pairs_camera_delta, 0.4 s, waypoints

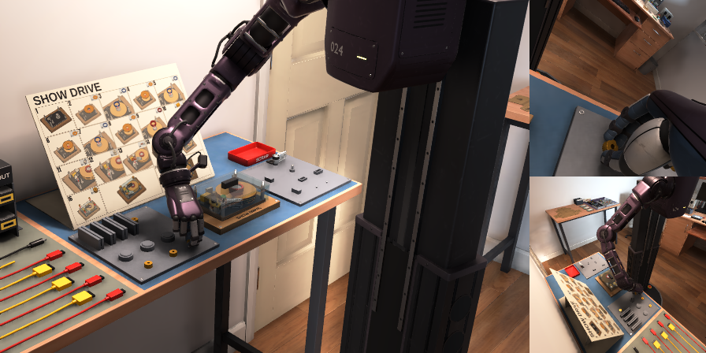R -153 130 1464, -5 91 42, 48 39 -79, 9, tips 12 28 104, 21 48 105, 6 50 105, -8 34 50, -18 33 44. Base. Camera 754, 6 -91 -41

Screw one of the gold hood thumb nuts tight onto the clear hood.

position x=+1 y=-12 z=-5 rotation rx=+0.1 ry=+0.1 rz=+0.2 grip=-9 thumb thumb_x=+1 thumb_y=+11 thumb_z=-3 index index_x=-2 index_y=-6 index_z=-1 middle middle_x=+0 middle_y=-6 middle_z=-3 ring ring_x=+0 ring_y=+0 ring_z=+0 little little_x=+0 little_y=+0 little_z=+0 | base forward=+0 left=+0 turn_left=+0.0
